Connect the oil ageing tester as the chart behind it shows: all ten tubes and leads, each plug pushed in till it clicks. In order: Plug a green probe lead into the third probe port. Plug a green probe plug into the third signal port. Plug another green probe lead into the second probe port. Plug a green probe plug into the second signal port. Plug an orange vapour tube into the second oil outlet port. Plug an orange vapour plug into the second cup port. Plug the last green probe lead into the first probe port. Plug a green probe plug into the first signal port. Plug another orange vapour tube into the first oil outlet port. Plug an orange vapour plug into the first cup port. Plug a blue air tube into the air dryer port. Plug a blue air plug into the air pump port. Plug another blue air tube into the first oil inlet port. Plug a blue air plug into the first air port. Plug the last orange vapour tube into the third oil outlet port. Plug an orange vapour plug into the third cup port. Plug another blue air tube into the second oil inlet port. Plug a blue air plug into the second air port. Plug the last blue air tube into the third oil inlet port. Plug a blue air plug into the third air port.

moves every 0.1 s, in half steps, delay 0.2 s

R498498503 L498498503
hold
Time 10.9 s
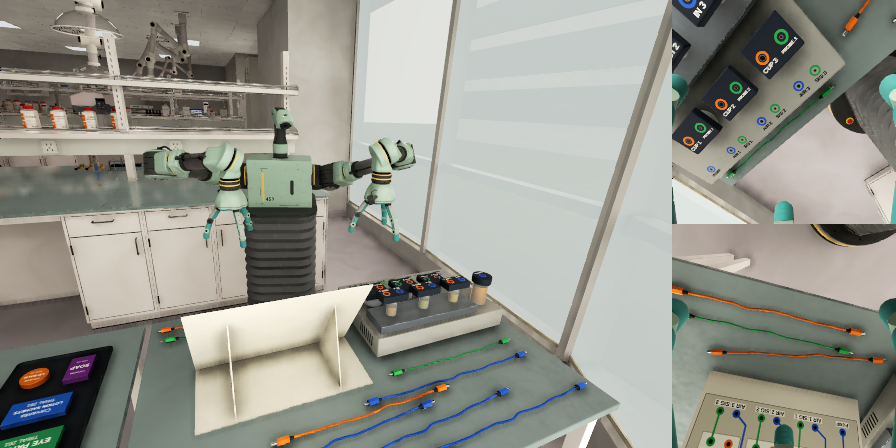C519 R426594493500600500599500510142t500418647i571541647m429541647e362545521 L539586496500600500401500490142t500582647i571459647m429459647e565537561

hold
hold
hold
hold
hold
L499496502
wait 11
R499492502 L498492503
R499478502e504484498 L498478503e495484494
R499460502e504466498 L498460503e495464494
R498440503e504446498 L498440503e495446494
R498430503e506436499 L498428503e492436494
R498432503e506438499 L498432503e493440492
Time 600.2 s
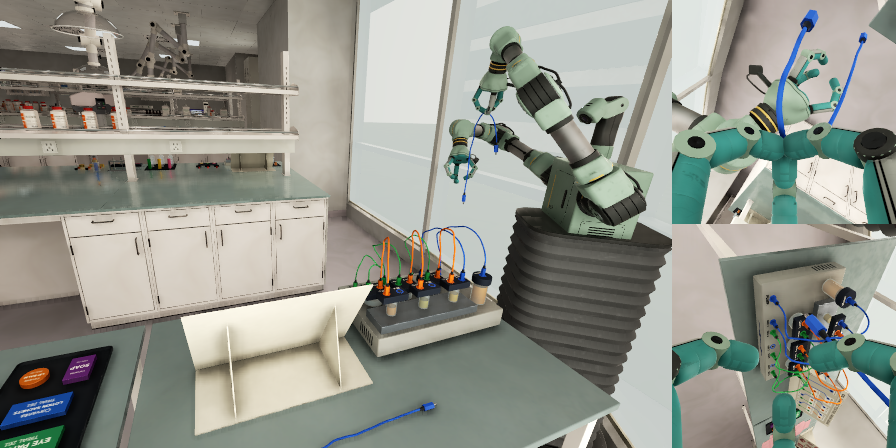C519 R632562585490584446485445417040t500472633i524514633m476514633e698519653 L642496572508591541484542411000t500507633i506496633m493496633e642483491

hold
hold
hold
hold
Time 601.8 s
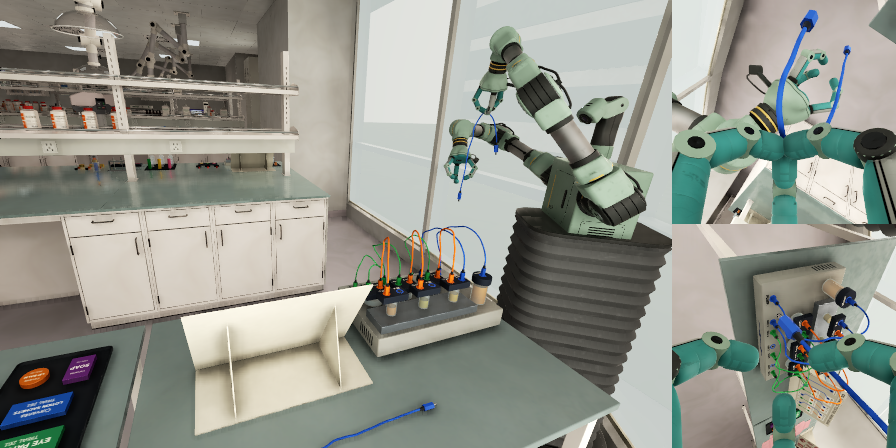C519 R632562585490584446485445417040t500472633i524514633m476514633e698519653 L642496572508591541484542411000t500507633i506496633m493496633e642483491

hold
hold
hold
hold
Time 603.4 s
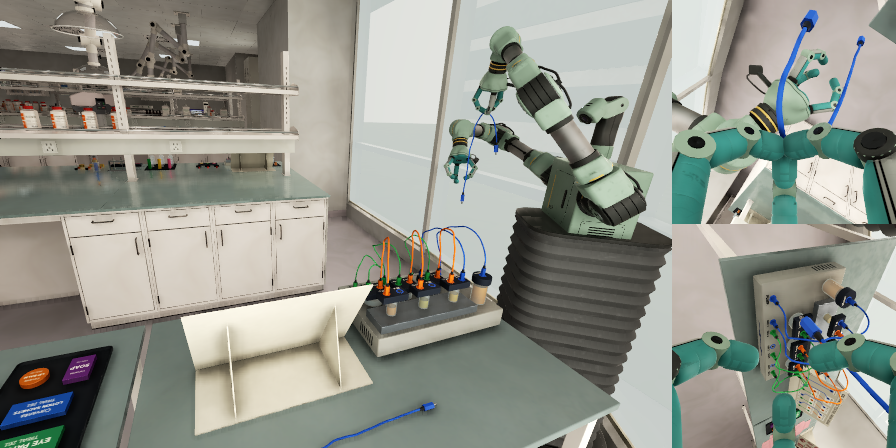C519 R632562585490584446485445417040t500472633i524514633m476514633e698519653 L642496572508591541484542411000t500507633i506496633m493496633e642483491

hold
hold
hold
hold
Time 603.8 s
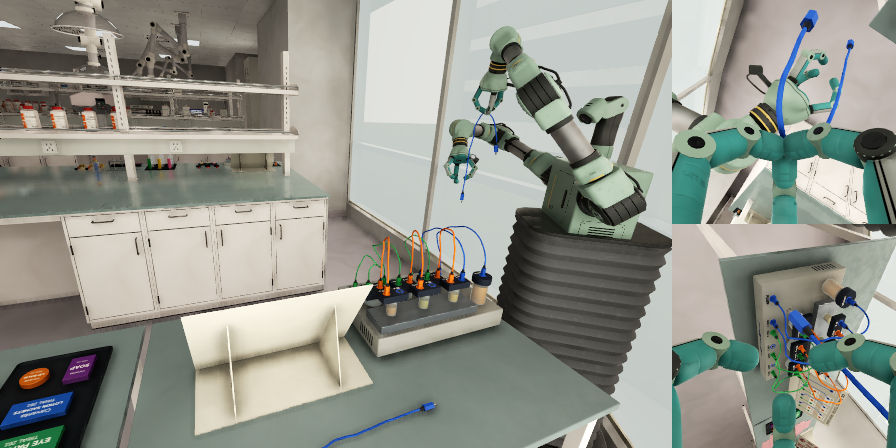C519 R632562585490584446485445417040t500472633i524514633m476514633e698519653 L642496572508591541484542411000t500507633i506496633m493496633e642483491

hold
hold
hold
hold
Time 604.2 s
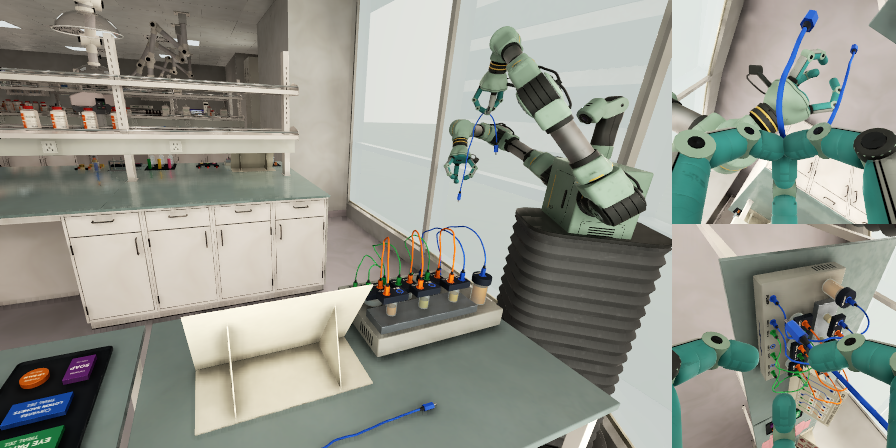C519 R632562585490584446485445417040t500472633i524514633m476514633e698519653 L642496572508591541484542411000t500507633i506496633m493496633e642483491

hold
hold
hold
hold
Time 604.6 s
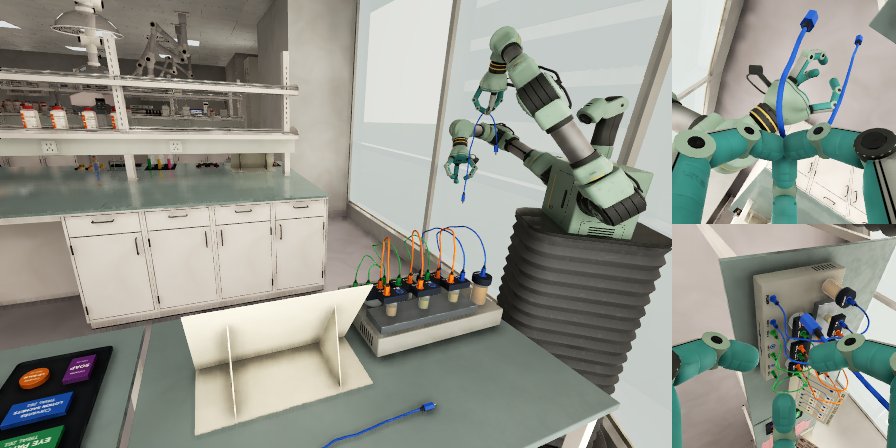C519 R632562585490584446485445417040t500472633i524514633m476514633e698519653 L642496572508591541484542411000t500507633i506496633m493496633e642483491

hold
hold
hold
hold
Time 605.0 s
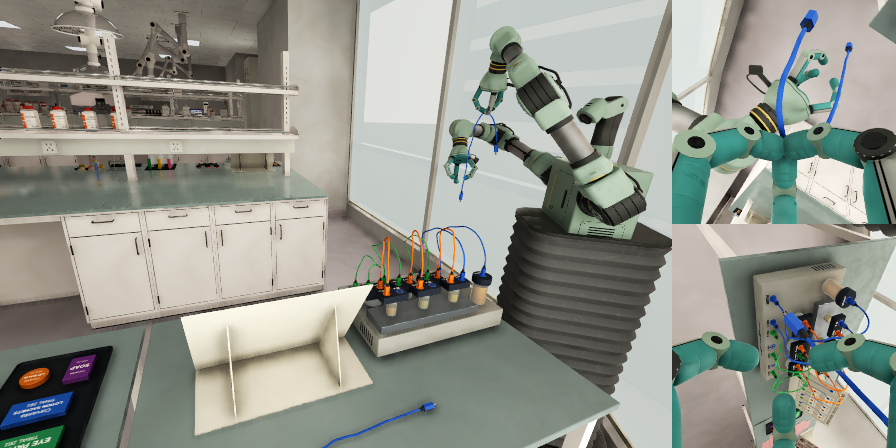C519 R632562585490584446485445417040t500472633i524514633m476514633e698519653 L642496572508591541484542411000t500507633i506496633m493496633e642483491

hold
hold
hold
hold
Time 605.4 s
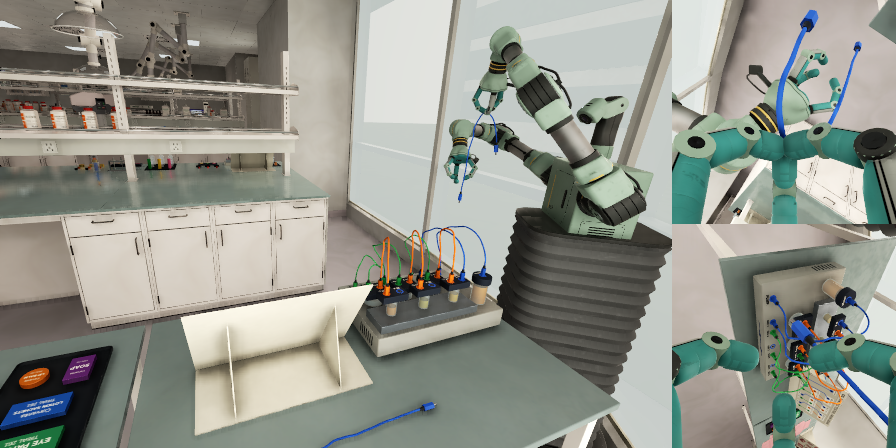C519 R632562585490584446485445417040t500472633i524514633m476514633e698519653 L642496572508591541484542411000t500507633i506496633m493496633e642483491

hold
hold
hold
hold
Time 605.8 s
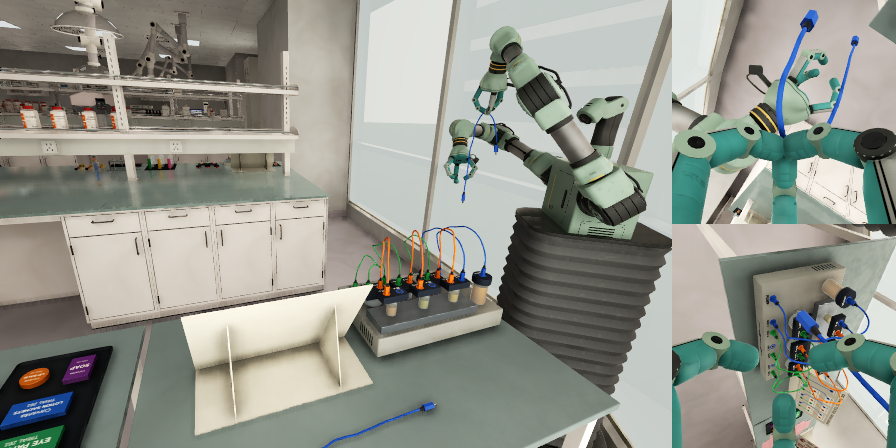C519 R632562585490584446485445417040t500472633i524514633m476514633e698519653 L642496572508591541484542411000t500507633i506496633m493496633e642483491

hold
hold
hold
hold
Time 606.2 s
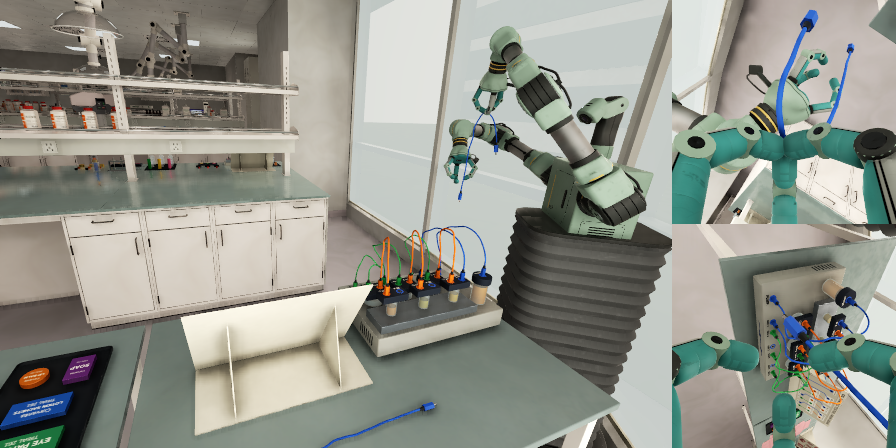C519 R632562585490584446485445417040t500472633i524514633m476514633e698519653 L642496572508591541484542411000t500507633i506496633m493496633e642483491

hold
hold
hold
hold
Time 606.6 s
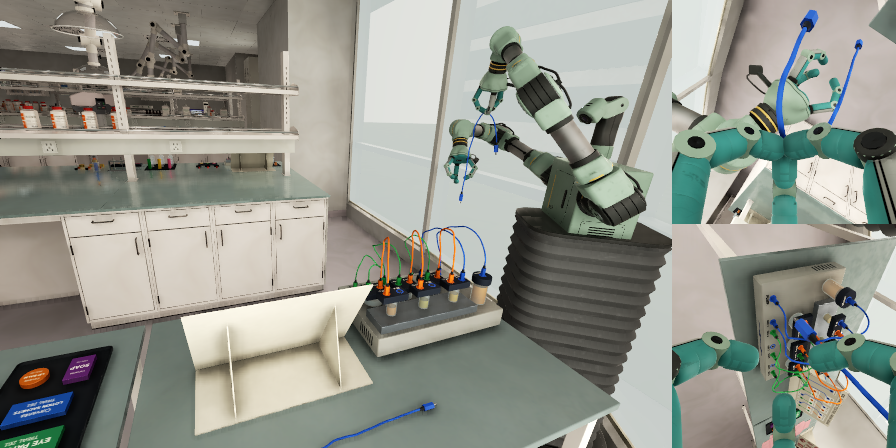C519 R632562585490584446485445417040t500472633i524514633m476514633e698519653 L642496572508591541484542411000t500507633i506496633m493496633e642483491

hold
hold
hold
hold
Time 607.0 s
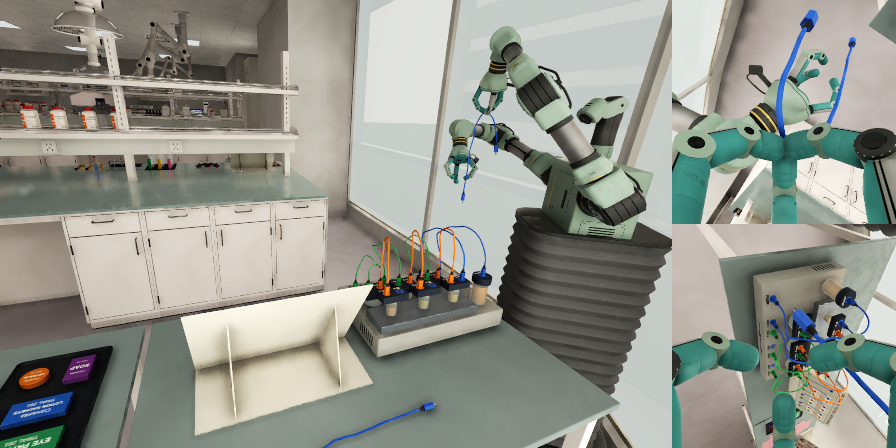C519 R632562585490584446485445417040t500472633i524514633m476514633e698519653 L642496572508591541484542411000t500507633i506496633m493496633e642483491

hold
hold
hold
hold
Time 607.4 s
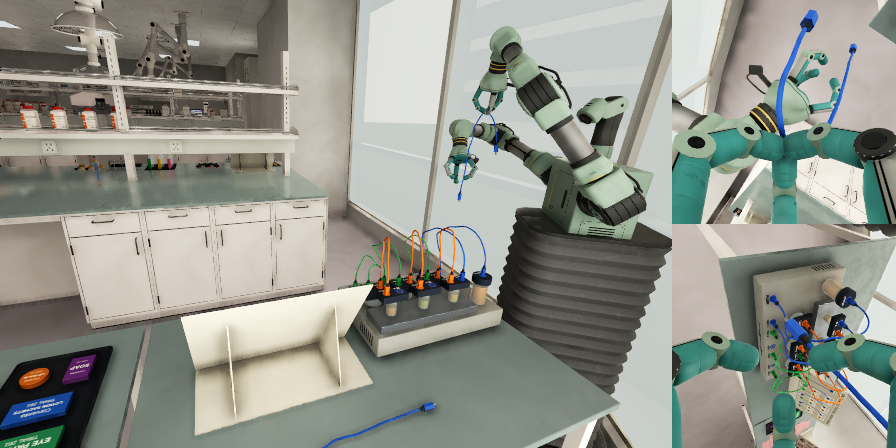C519 R632562585490584446485445417040t500472633i524514633m476514633e698519653 L642496572508591541484542411000t500507633i506496633m493496633e642483491

hold
hold
hold
hold
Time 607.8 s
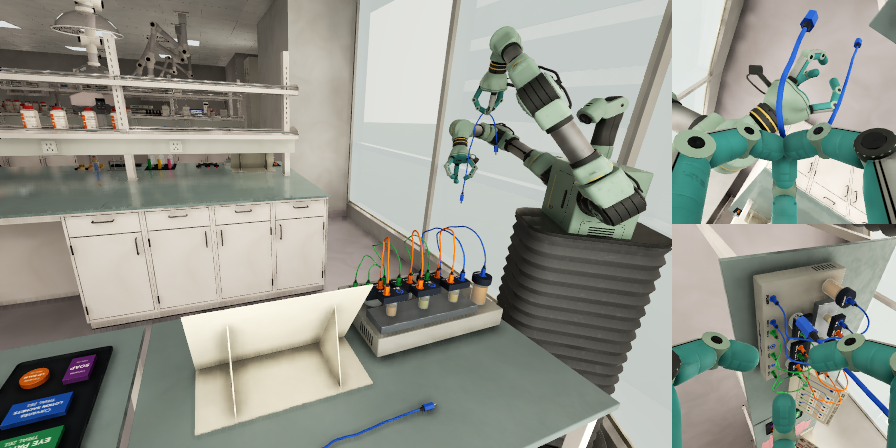C519 R632562585490584446485445417040t500472633i524514633m476514633e698519653 L642496572508591541484542411000t500507633i506496633m493496633e642483491

hold
hold
hold
hold
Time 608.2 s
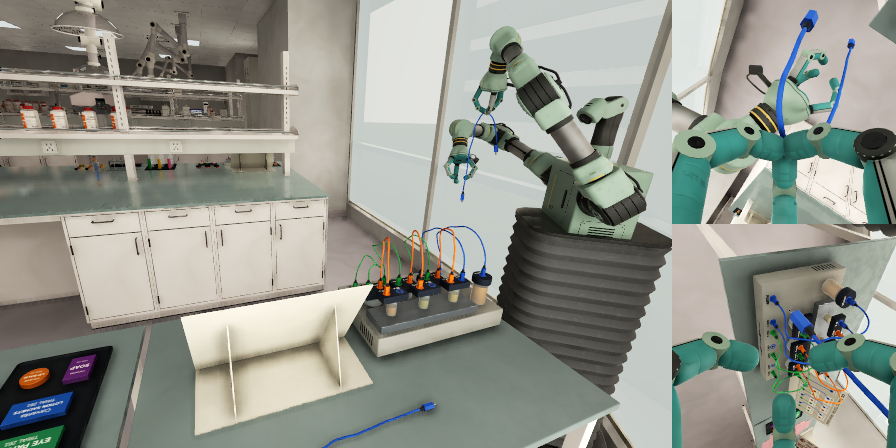C519 R632562585490584446485445417040t500472633i524514633m476514633e698519653 L642496572508591541484542411000t500507633i506496633m493496633e642483491

hold
hold
hold
hold
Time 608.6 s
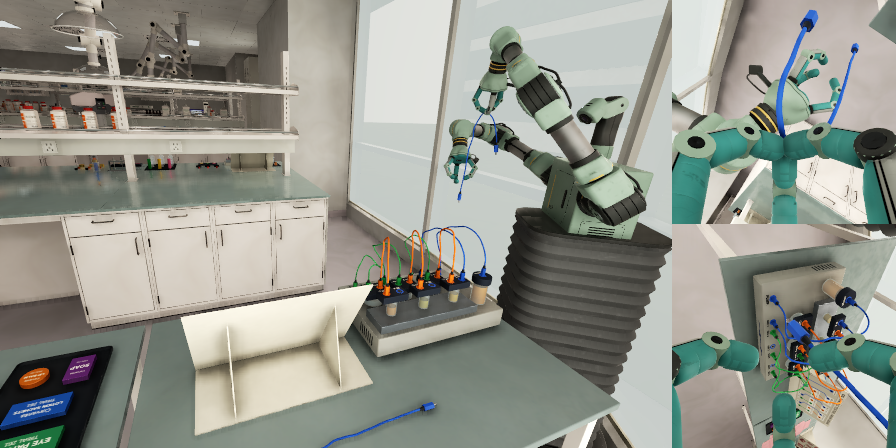C519 R632562585490584446485445417040t500472633i524514633m476514633e698519653 L642496572508591541484542411000t500507633i506496633m493496633e642483491

hold
hold
hold
hold
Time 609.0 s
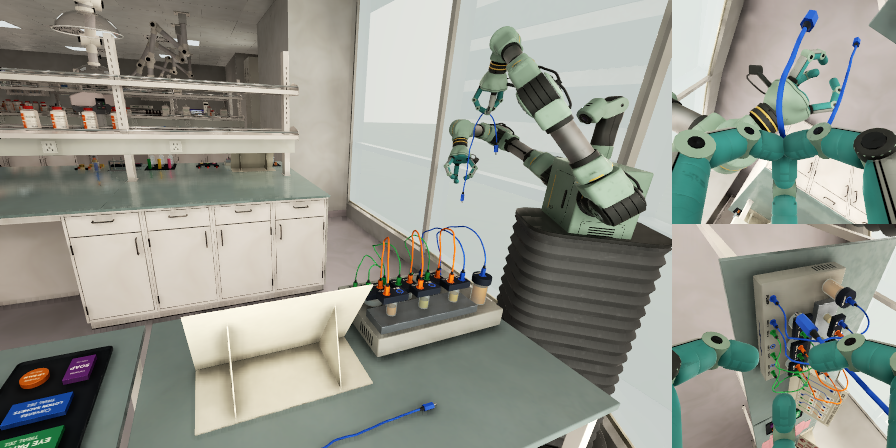C519 R632562585490584446485445417040t500472633i524514633m476514633e698519653 L642496572508591541484542411000t500507633i506496633m493496633e642483491

hold
hold
hold
hold
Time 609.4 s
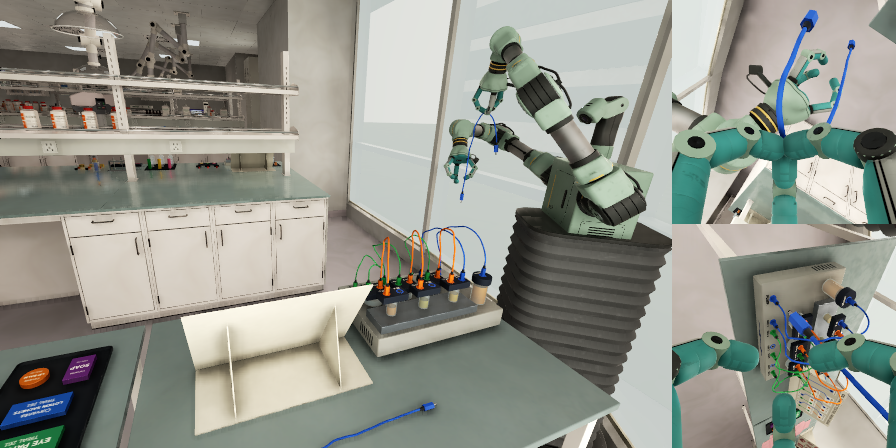C519 R632562585490584446485445417040t500472633i524514633m476514633e698519653 L642496572508591541484542411000t500507633i506496633m493496633e642483491

hold
hold
hold
hold
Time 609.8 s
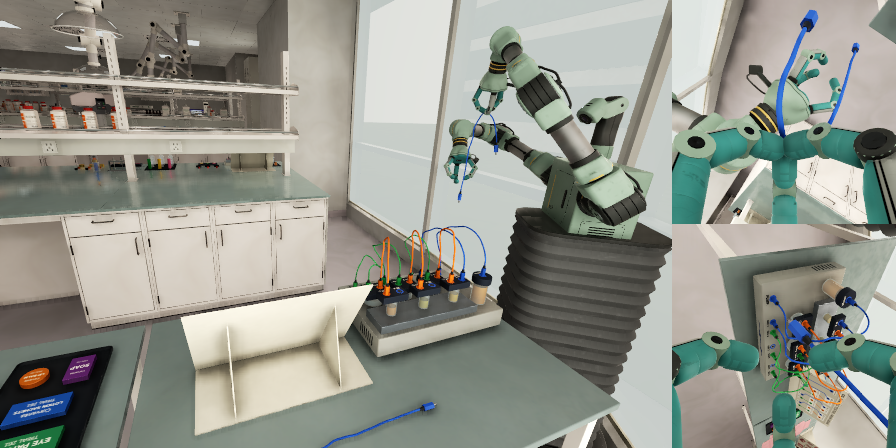C519 R632562585490584446485445417040t500472633i524514633m476514633e698519653 L642496572508591541484542411000t500507633i506496633m493496633e642483491

hold
hold
hold
hold
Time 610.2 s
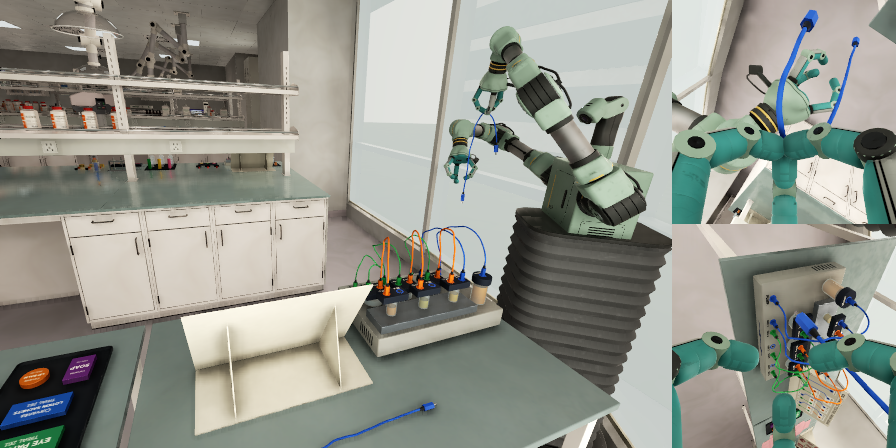C519 R632562585490584446485445417040t500472633i524514633m476514633e698519653 L642496572508591541484542411000t500507633i506496633m493496633e642483491

hold
hold
hold
hold
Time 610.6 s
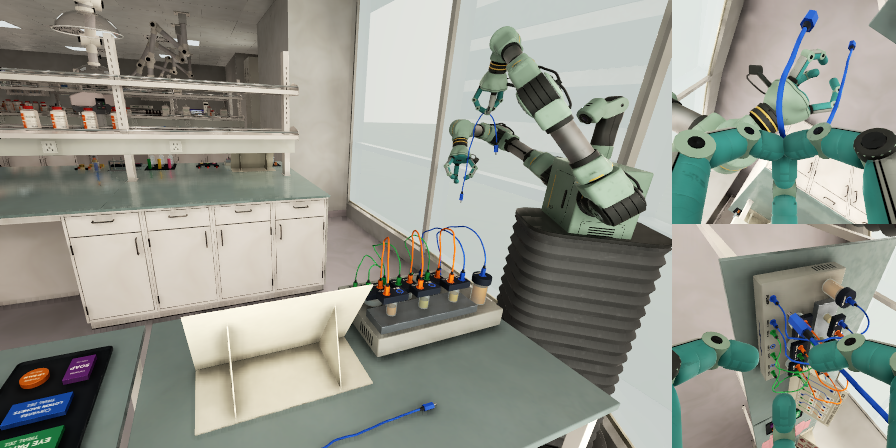C519 R632562585490584446485445417040t500472633i524514633m476514633e698519653 L642496572508591541484542411000t500507633i506496633m493496633e642483491

hold
hold
hold
hold
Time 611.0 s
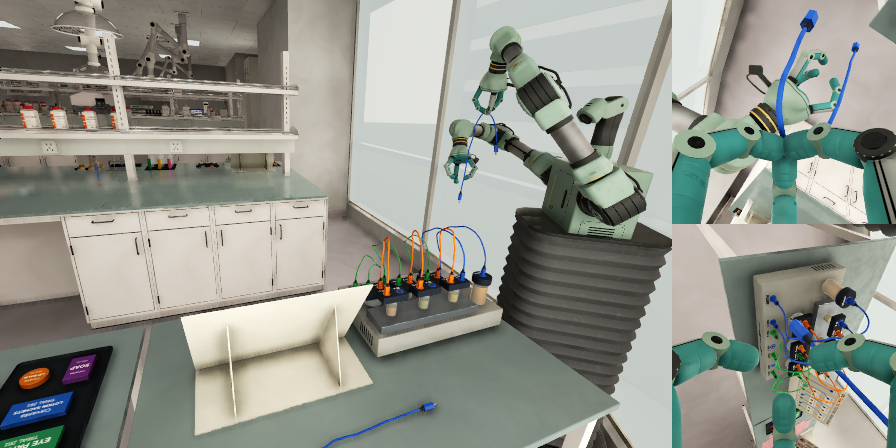C519 R632562585490584446485445417040t500472633i524514633m476514633e698519653 L642496572508591541484542411000t500507633i506496633m493496633e642483491

hold
hold
hold
hold
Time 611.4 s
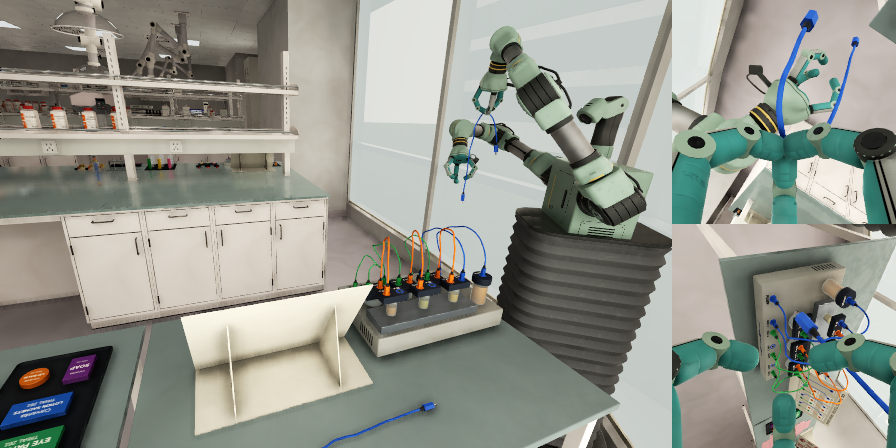C519 R632562585490584446485445417040t500472633i524514633m476514633e698519653 L642496572508591541484542411000t500507633i506496633m493496633e642483491

hold
hold
hold
hold
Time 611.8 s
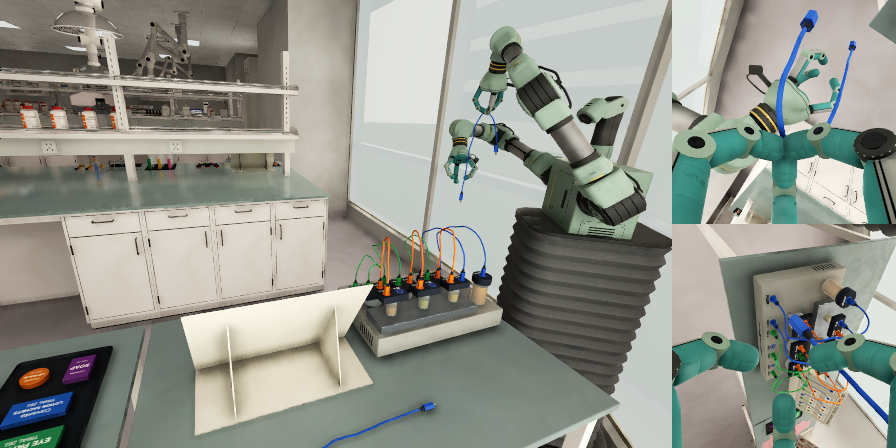C519 R632562585490584446485445417040t500472633i524514633m476514633e698519653 L642496572508591541484542411000t500507633i506496633m493496633e642483491

hold
hold
hold
hold
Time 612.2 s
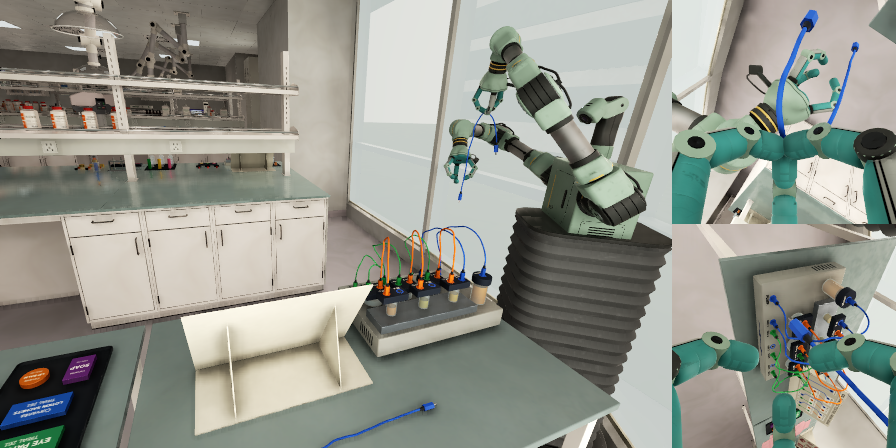C519 R632562585490584446485445417040t500472633i524514633m476514633e698519653 L642496572508591541484542411000t500507633i506496633m493496633e642483491

hold
hold
hold
hold
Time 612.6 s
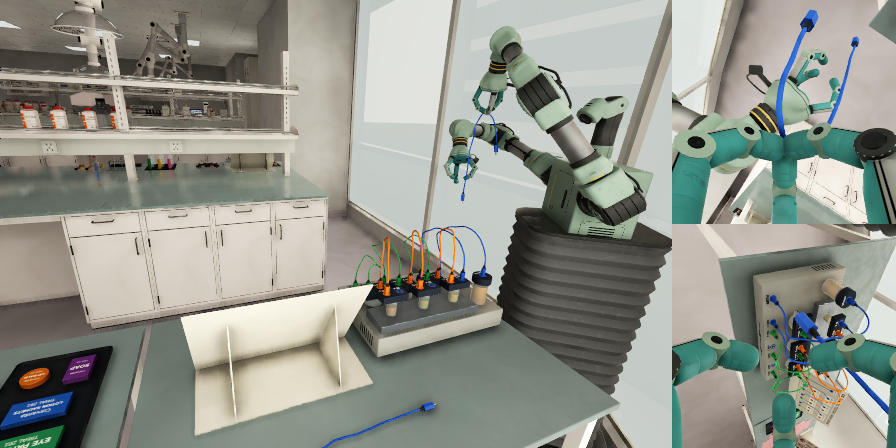C519 R632562585490584446485445417040t500472633i524514633m476514633e698519653 L642496572508591541484542411000t500507633i506496633m493496633e642483491

hold
hold
hold
hold
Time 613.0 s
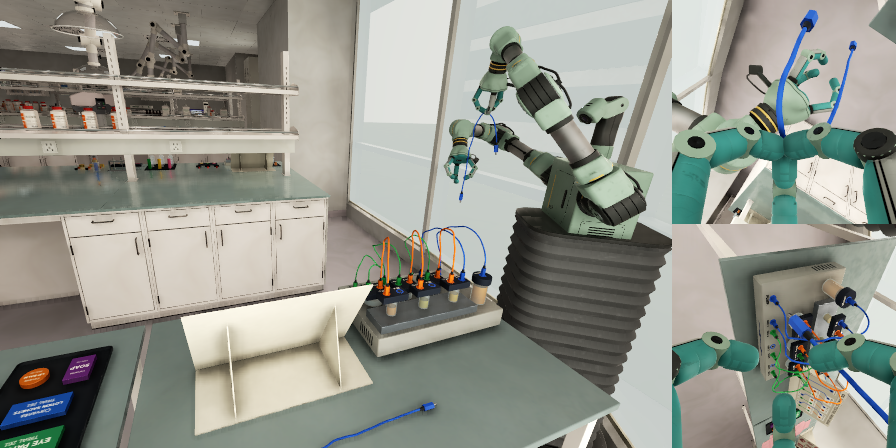C519 R632562585490584446485445417040t500472633i524514633m476514633e698519653 L642496572508591541484542411000t500507633i506496633m493496633e642483491

hold
hold
hold
hold
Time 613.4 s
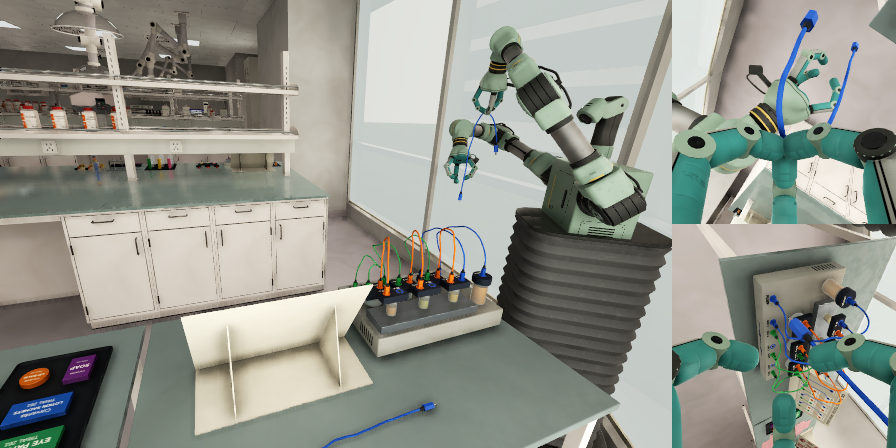C519 R632562585490584446485445417040t500472633i524514633m476514633e698519653 L642496572508591541484542411000t500507633i506496633m493496633e642483491

hold
hold
hold
hold
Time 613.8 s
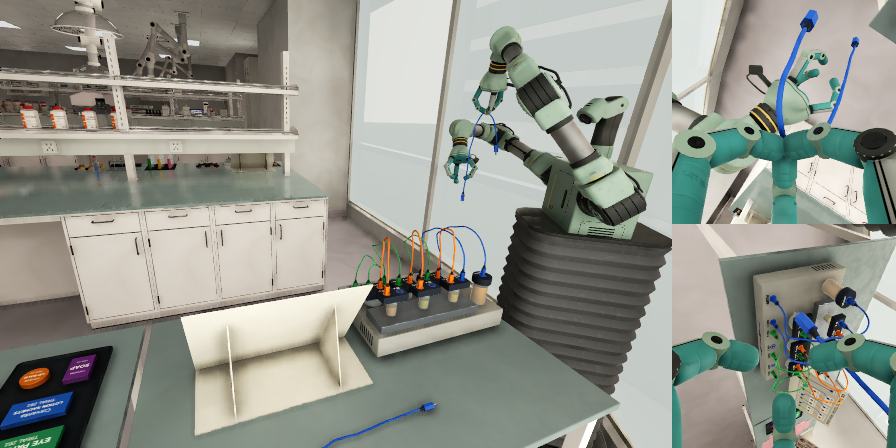C519 R632562585490584446485445417040t500472633i524514633m476514633e698519653 L642496572508591541484542411000t500507633i506496633m493496633e642483491

R503504490
R504512478
R506526459
R507536445
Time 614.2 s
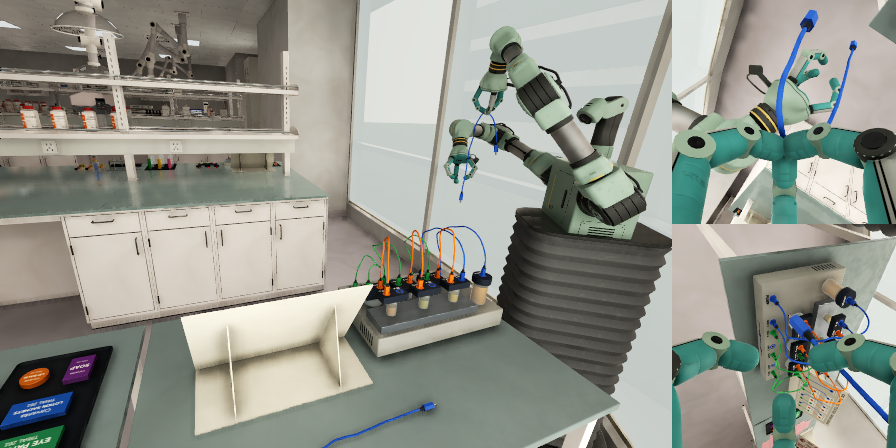C519 R632563584490584446485445417040t500472633i524514633m476514633e698519653 L642496572508591541484542411000t500507633i506496633m493496633e642483491

R506544439
R505546441
R501544450500502500500
R499538459
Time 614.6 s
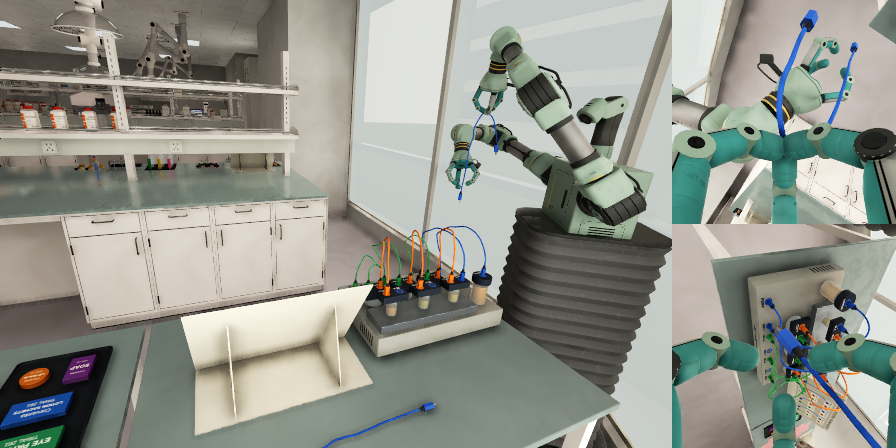C519 R633569577491584446485446417040t500472633i524514633m476514633e693520651 L642496572508591541484542411000t500507633i506496633m493496633e642483491

R499528469
R499520479
hold
hold
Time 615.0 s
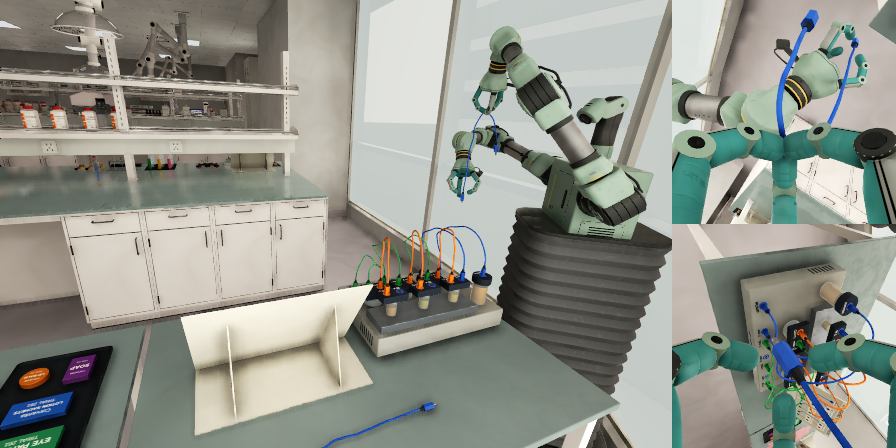C519 R633575571490584446485446418040t500472633i524514633m476514633e689522650 L642496572508591541484542411000t500507633i506496633m493496633e642483491

hold
R502498497
hold
hold
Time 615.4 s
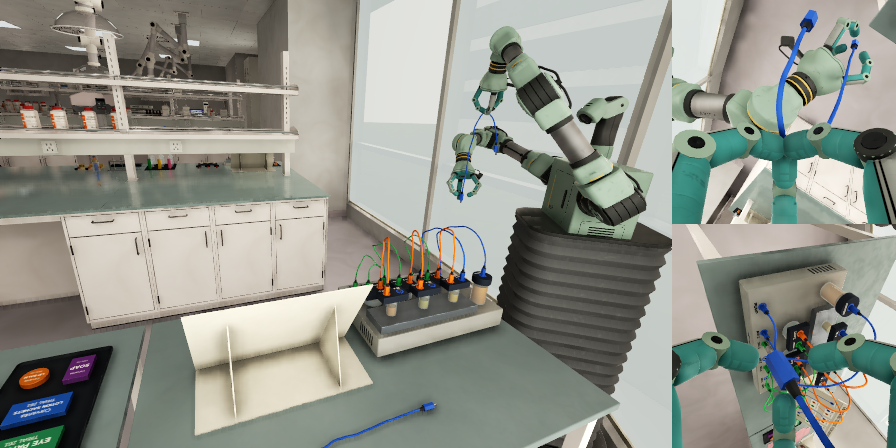C519 R632576570490584446485446418040t500472633i524514633m476514633e689522650 L642496572508591541484542411000t500507633i506496633m493496633e642483491

hold
hold
R498498499t500507500i496497500m504497500
R494498501
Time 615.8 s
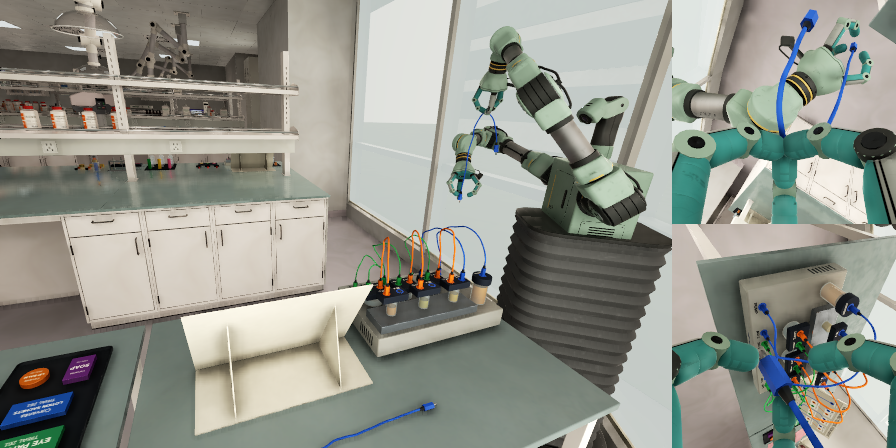C519 R633576570490584446485446418040t500472633i524514633m476514633e689522650 L642496572508591541484542411000t500507633i506496633m493496633e642483491

Ri495498500m504497500
Rt500503500i495498500m504498500
R500496497t500502500i495498500m505498500
Rt500503500i496497500m505498500
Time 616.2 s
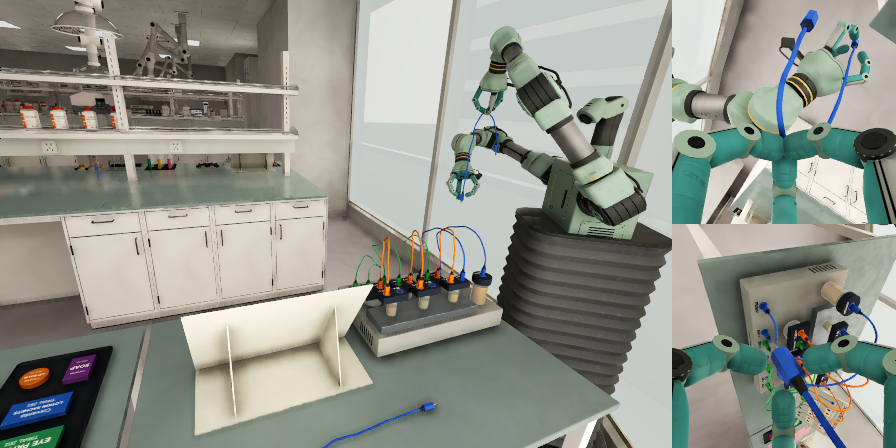C519 R632576570490584446485446418029t500479633i519511633m480511633e688522650 L642496572508591541484542411000t500507633i506496633m493496633e642483491

Rt500504500i496497500m504498500
Rt500504500i496497500m504497500
Rt500504500i495497500m504497500
Rt500504500i495498500m504497500
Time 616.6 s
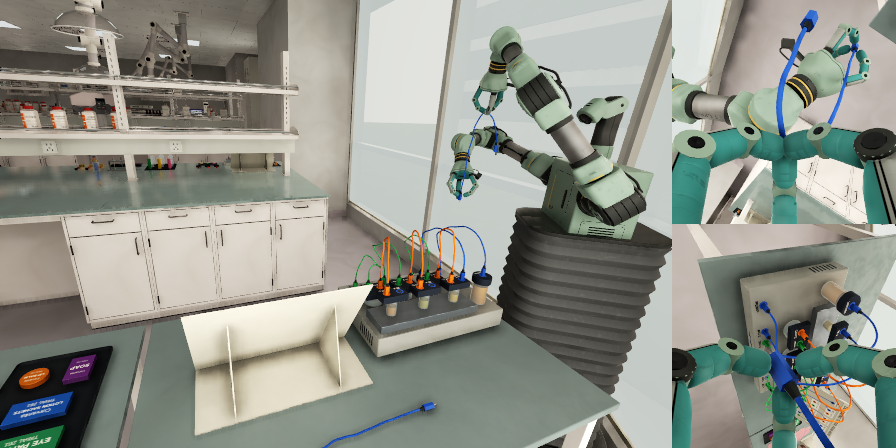C519 R631576570490584446485446418017t500483633i514508633m485509633e688522650 L642496572508591541484542411000t500507633i506496633m493496633e642483491

Rt500505500i500500499m501500500
Rt500502498i495498497m505498497
Rt500508493i486492489m513493489
Rt500513489i479488482m520489482
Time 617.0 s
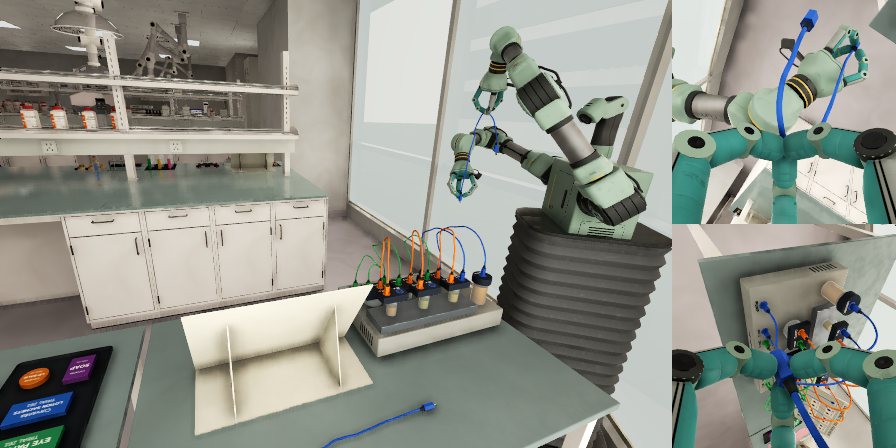C519 R631576570490584446485446418013t500487634i513507634m487507634e688522650 L642496572508591541484542411000t500507633i506496633m493496633e642483491

Rt500514489i478488480m521489482
Ri480488482m521491484
hold
Rm521492483 B500499501
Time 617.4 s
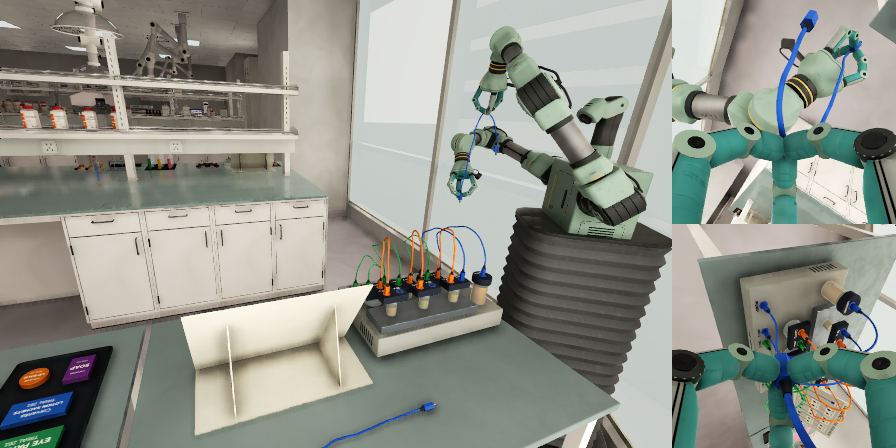C519 R631576570490584446485446418008t500488632i510506632m488504631e688522650 L642496572508591541484542411000t500507633i506496633m493496633e642483491

B500497504
B500493510
B500488516
B500484522
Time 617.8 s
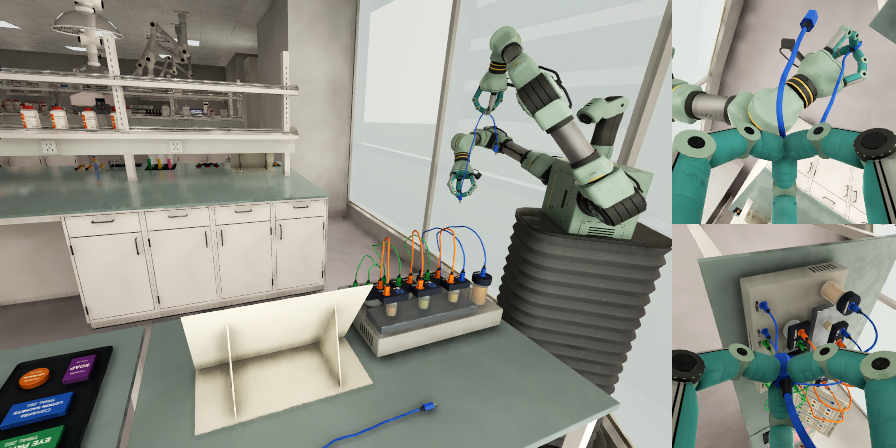C519 R631576570491584446486446417008t500488632i510506632m488504631e687522650 L642496572507591542485542411000t500507633i506496633m493496633e643483491

B500480527
B499476532
Rm522493483 B499472538
B500468543
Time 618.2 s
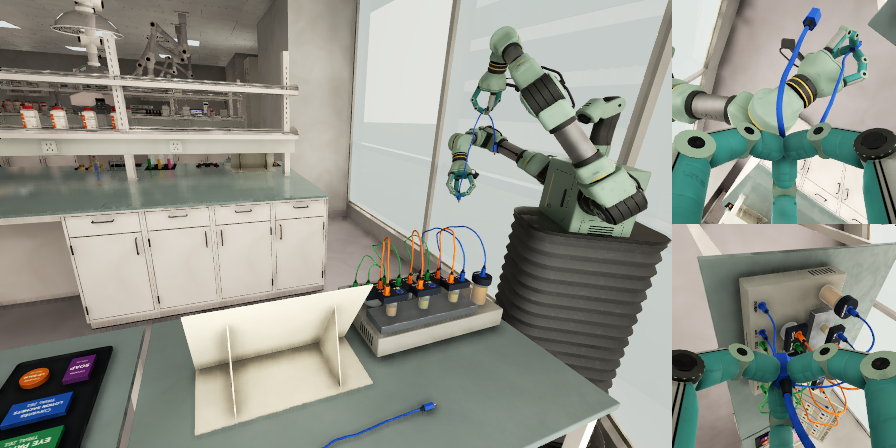C519 R630576571494584446491446417008t500488632i510506632m488504631e680522655 L640496573505591542490542410000t500507633i506496633m493496633e647483493

B501465548
B501461553
B500458557
B501455562
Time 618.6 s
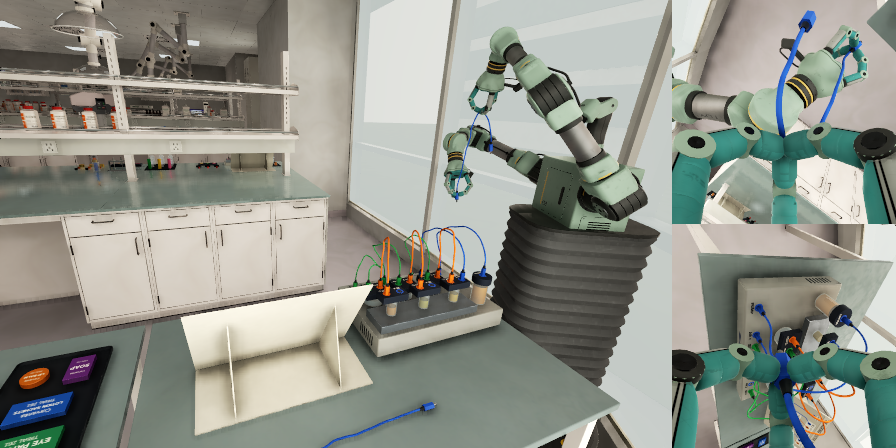C519 R627576571501584446501446416008t500488632i510506632m488504631e665522661 L637496575500591542501542409000t500507633i506496633m493496633e654483496

B501452566
B501448570
B501446573
Rt500514489m522494484 B502444577
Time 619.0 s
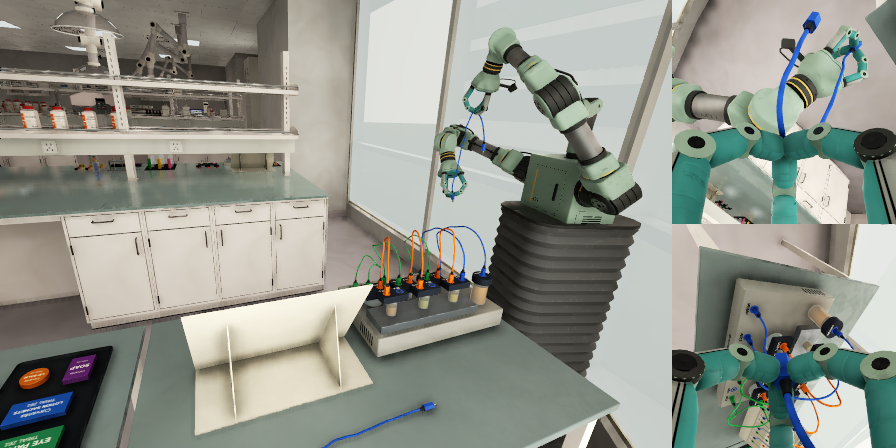C519 R623576572512584447518446418008t500488632i510506632m488504631e644522667 L632496578491591541519542411000t500507633i506496633m493496633e663483503

B502441580
Ri481487481m523494484 B502439583
B503437586
B503436588
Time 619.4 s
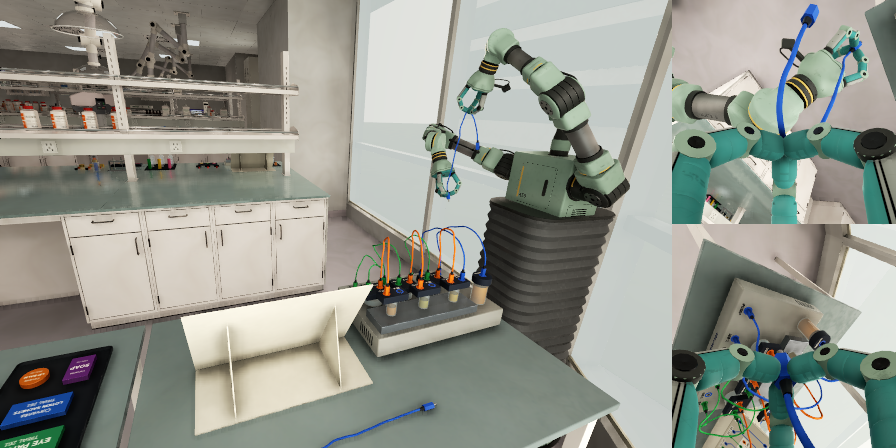C519 R618576572522584450533446423008t500488632i510506632m488505631e618522669 L626496579484591539536542417000t500507633i506496633m493496633e672483513

B503434590
B503433591
B503432592
B503432593
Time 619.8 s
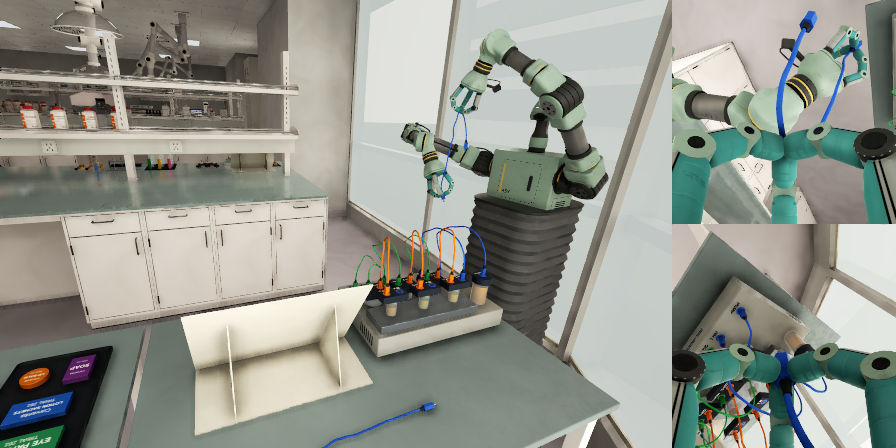C519 R613576570533584457551446433008t500488632i510506632m488505631e588522664 L618496579475591534555542428000t500508633i506496633m493496633e679483527

B503431594
Rm523495484 B504431594
B504431594
B504432593
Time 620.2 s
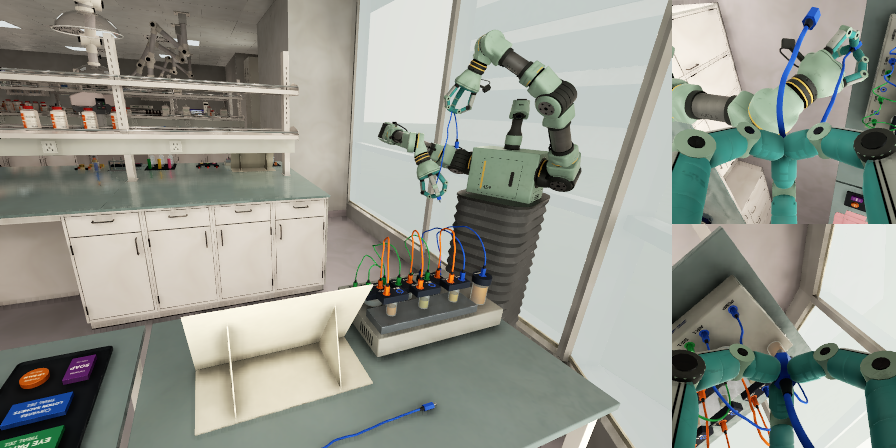C519 R608576567543584467566446449008t500488632i510506632m488505631e559522651 L611496577467591526572542445000t500508633i506496633m493496633e683483542

B503432592
B503433591
R504498501 B503434590
B503436588
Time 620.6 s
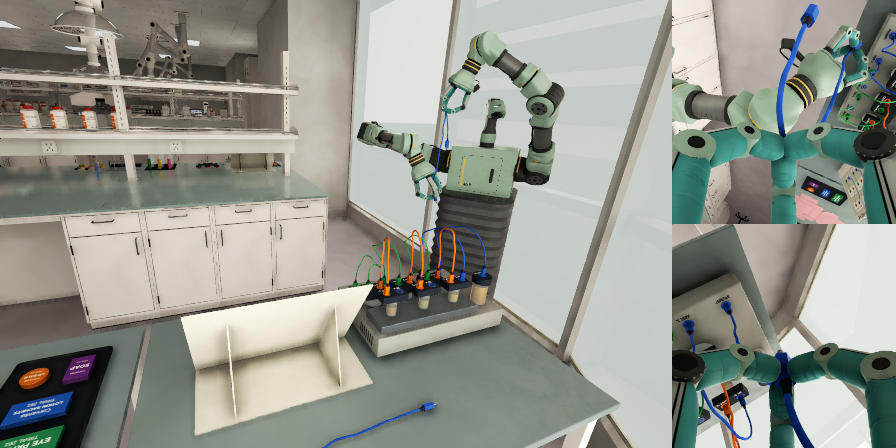C519 R603576562551584481578446470008t500488632i510506632m488505631e535522632 L602496573461591515585542468000t500508633i506496633m493496633e683483558

Ri481486481m523496484 B502438585
B502439583
B502441580
B502443577
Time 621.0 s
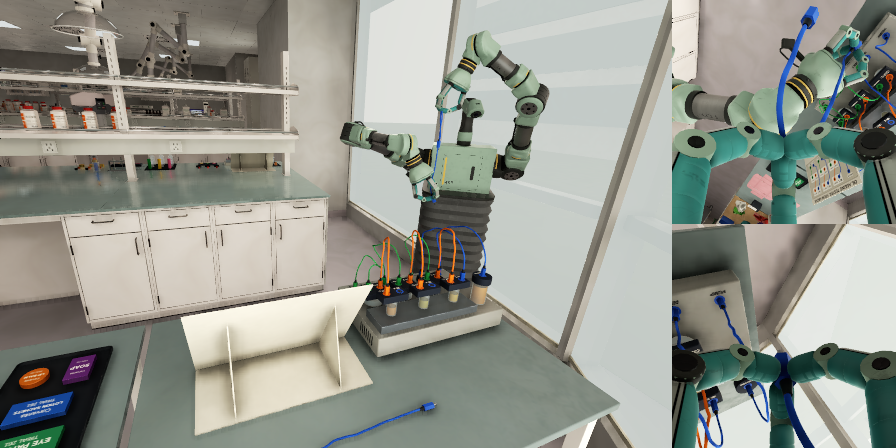C519 R600576557554584493583446490008t500488632i510506632m488505631e518522608 L597496567458591505590542489000t500508633i506496633m493496633e679483572

B502446574
B501449570
B501452566
B501455562
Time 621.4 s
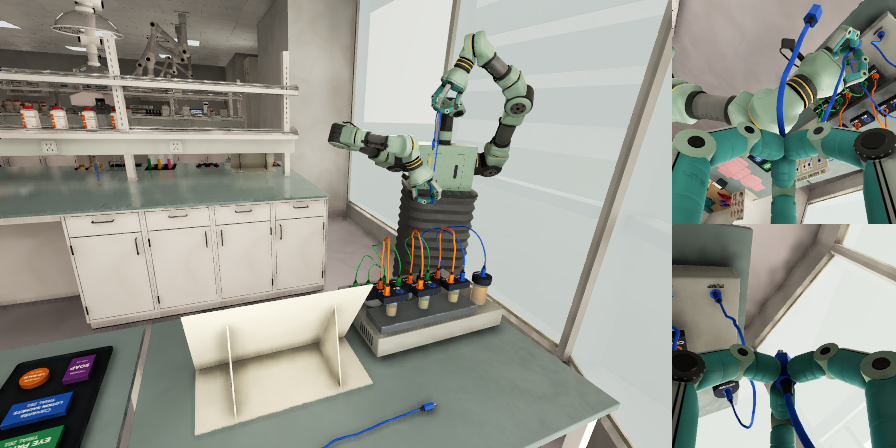C519 R599576553554584504584446505008t500488632i510506632m488505631e507522585 L594496562458591498591542506000t500508633i506496633m494496633e673483584

B501458558
B500461553
B500465548
B500468543
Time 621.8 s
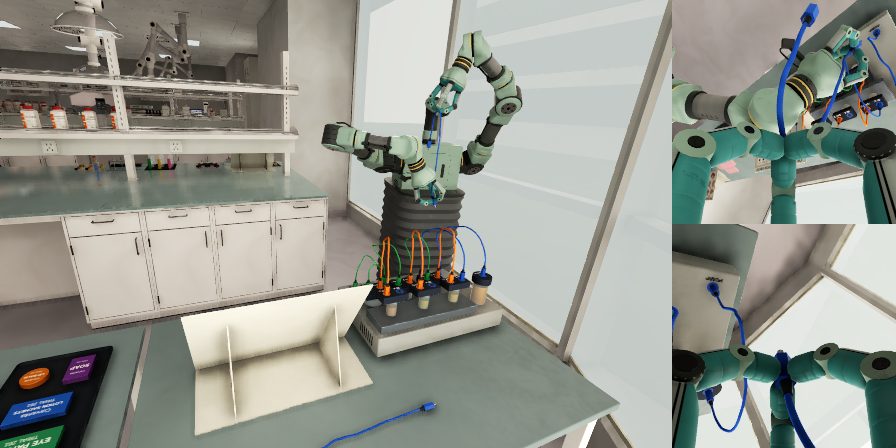C519 R599576548553584514581446521008t500488632i510506632m488505631e503522566 L593496557459591490588542523000t500508633i506496633m494496633e667483592

B500472537
B500476532
Ri481485480m524496483 B500480527
B500484522
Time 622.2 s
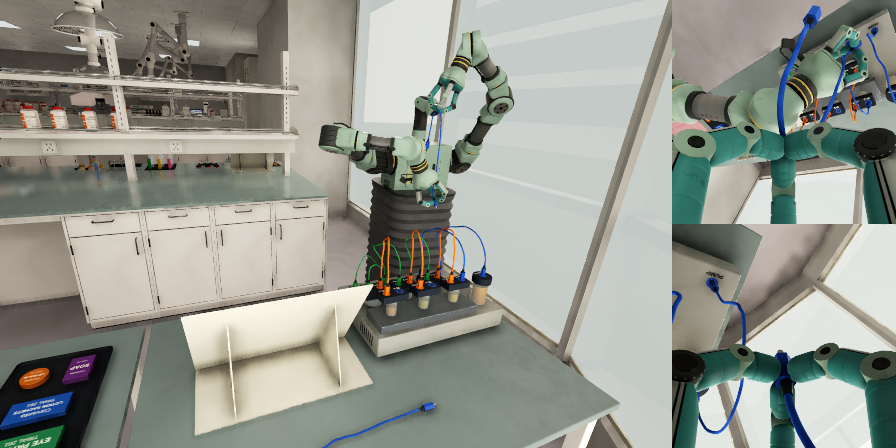C519 R599576545551584519578445530008t500488632i510506632m488505631e502522553 L591496554461591485585542532000t500508633i506496633m494496633e662483596

B500488516
B500493510
L504498505 B500496505
B498492501
